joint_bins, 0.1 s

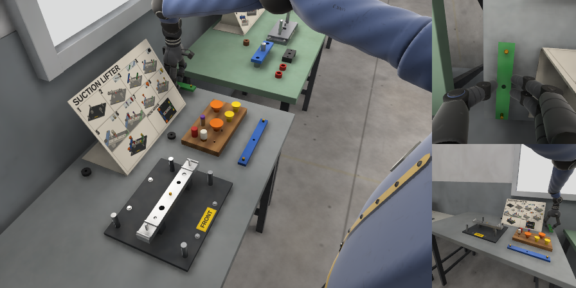R joints 93 19 -128 38 -68 30 10, 1044 -376 44, 0 0 -100, -24 97 0, 24, tips 0 -24 176, 15 23 177, -15 23 177. Torso joints 754. Base. Camera 180 466 856, 43 -56 -71, -79 -61 0

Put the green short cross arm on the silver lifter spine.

130 129 128 130 127 128 127 15 128 128 128 128 128 128 128 128 128 128 128 128 128
